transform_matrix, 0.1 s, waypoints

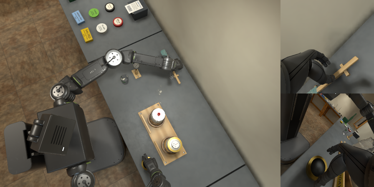R 373 -253 859, 0 0 -100, -15 99 0, 81, tips 13 -11 103, 20 89 104, 5 89 106, -8 34 55, -18 33 50. L 732 242 876, -1 7 -100, -99 -12 0, 32, tips 12 -17 105, 20 -61 105, 5 -61 105, -8 -34 55, -18 -33 50. Base. Camera 354 -159 2009, 9 27 -96, 95 -31 0
right matrix: -0.988 -0.152 -0.001 0.373 -0.152 0.988 0.002 -0.253 0.001 0.002 -1.000 0.859; gripper: 0.081; thumb: 0.013 -0.011 0.103; index: 0.020 0.089 0.104; middle: 0.005 0.089 0.106; ring: -0.008 0.034 0.055; little: -0.018 0.033 0.050
left matrix: 0.123 -0.992 -0.008 0.732 -0.990 -0.123 0.074 0.242 -0.074 -0.001 -0.997 0.876; gripper: 0.032; thumb: 0.012 -0.017 0.105; index: 0.020 -0.061 0.105; middle: 0.005 -0.061 0.105; ring: -0.008 -0.034 0.055; little: -0.018 -0.033 0.050
base: 0.000 0.000 0.000

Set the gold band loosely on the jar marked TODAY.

right matrix: -0.990 -0.141 -0.002 0.373 -0.141 0.990 -0.004 -0.253 0.003 -0.004 -1.000 0.859; thumb: 0.013 -0.011 0.104; index: 0.020 0.089 0.105; ring: -0.008 0.034 0.054; little: -0.017 0.033 0.050
left matrix: 0.123 -0.992 -0.009 0.732 -0.990 -0.123 0.065 0.243 -0.066 0.001 -0.998 0.875; gripper: 0.031; thumb: 0.013 -0.017 0.105; index: 0.019 -0.060 0.105; middle: 0.006 -0.060 0.105; ring: -0.008 -0.034 0.054
